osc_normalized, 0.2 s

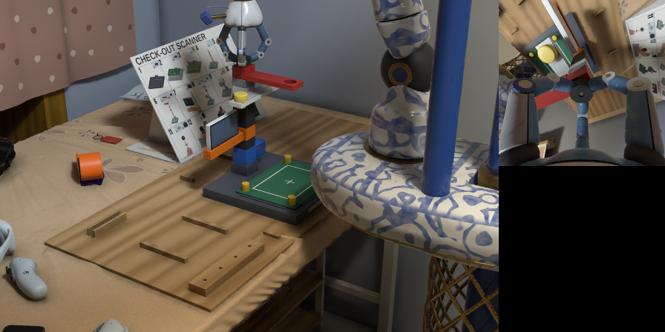R 481 -64 307, 0 0 -100, 47 -88 0, 27, tips 0 -22 132, 20 8 132, -17 12 132. Base. Camera -429 1369 829, 48 -77 -42, -85 -53 -1

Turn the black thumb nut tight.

[0.001, 0.003, 0.000, 0.001, -0.001, -0.668, 0.82, 0.000, 0.000, 0.000, -0.009, 0.010, 0.000, -0.009, -0.012, -0.001, 0.000, 0.000, 0.000]
